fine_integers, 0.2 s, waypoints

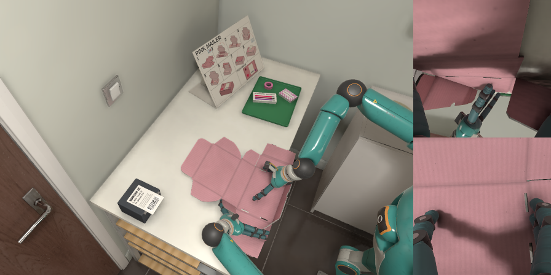R 556 -68 820, 52 -1 -86, 2 -100 2, 126, tips 0 -72 146, 12 74 147, -12 77 146. L 564 94 811, -23 -71 -67, 96 -27 -5, 126, tips 0 103 125, 12 -100 132, -12 -101 129. Base. Camera 488 572 1880, 28 -55 -78, -89 -45 0
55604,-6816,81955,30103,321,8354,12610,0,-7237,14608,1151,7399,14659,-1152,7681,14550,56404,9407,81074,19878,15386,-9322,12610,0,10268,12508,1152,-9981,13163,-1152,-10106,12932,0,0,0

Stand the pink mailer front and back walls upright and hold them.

55471,-6594,80640,30179,290,8192,11829,0,-7340,14637,1152,7422,14625,-1152,5242,15218,54667,8365,80215,19606,15491,-8749,12610,0,10208,12556,1151,-10433,12688,-1151,-9921,13002,-1,-6,-2
